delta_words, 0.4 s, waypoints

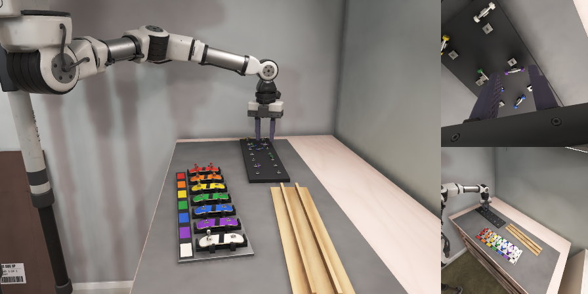R 145 321 1071, 0 100 0, 94 0 -34, 35. Base. Camera 375, -1 31 95, 100 2 0

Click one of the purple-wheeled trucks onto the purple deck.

R down 17 tipright 1 close 35 B500500500
